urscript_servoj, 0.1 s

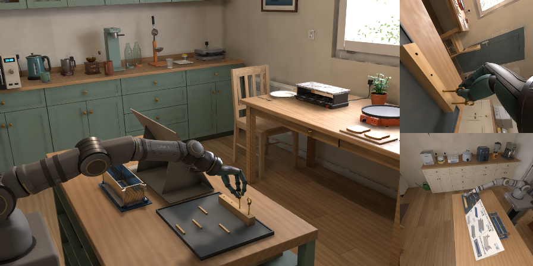R joints 12 68 24 41 -67 31 27, 757 -91 95, 18 -39 -90, 98 1 20, 0, tips 13 30 105, 18 42 105, 4 43 106. Torso joints 577. Base. Camera 66 -1125 716, 45 84 -31, 87 -48 -4
servoj([0.2158, 1.1926, 0.4269, 0.7195, -1.1627, 0.5464, 0.4674])
rq_move(254)
set_thumb([0.013, 0.030, 0.105])
set_index([0.018, 0.042, 0.105])
set_middle([0.004, 0.043, 0.106])
set_torso([0.577])
set_base([0.000, 0.000, 0.0000])

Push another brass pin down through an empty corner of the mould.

servoj([0.2219, 1.1661, 0.4537, 0.7073, -1.1355, 0.5802, 0.4182])
rq_move(255)
set_thumb([0.013, 0.036, 0.103])
set_index([0.018, 0.041, 0.104])
set_middle([0.004, 0.041, 0.105])
set_base([0.000, 0.000, -0.0004])
